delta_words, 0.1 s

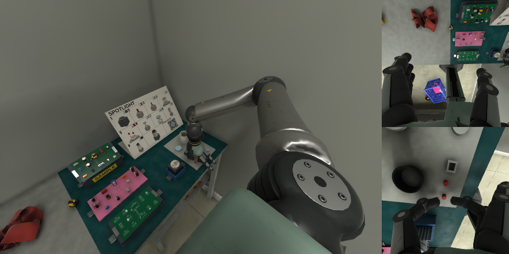R 29 660 473, 5 100 -3, 90 -6 -42, 19, tips 0 -19 129, 23 100 131, 0 17 131, -23 99 132. L -481 178 158, 0 100 0, 72 0 69, 126, tips 0 76 145, 23 -74 147, 0 -74 147, -23 -74 147. Base. Head -44 41. Camera 681, 0 65 76, 100 0 0

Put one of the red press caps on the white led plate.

R left 1 down 5 near 1 open 1t500500500i500503497m500501500r500505495 L right 0 tipaway 0
